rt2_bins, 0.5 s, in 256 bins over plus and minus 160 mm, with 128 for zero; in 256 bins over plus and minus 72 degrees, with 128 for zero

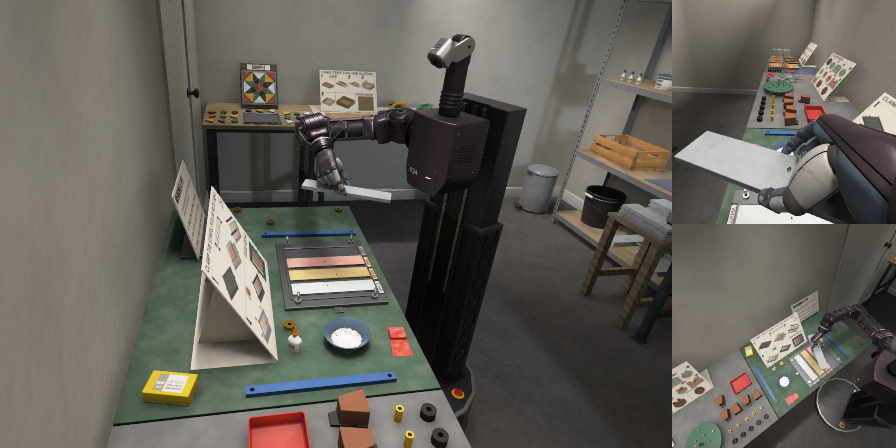R 391 -10 301, -42 43 -80, 68 73 3, 28, tips 14 13 105, 12 69 105, 5 38 53, -9 36 47, -18 35 43. Base. Camera 1052 884 765, -52 -72 -46, -83 55 7

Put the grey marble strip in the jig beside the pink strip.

0 119 76 52 127 127 143 213 128 128 128 128 128 128 128 128 128 128 128 128 128 128 128 128 128 128
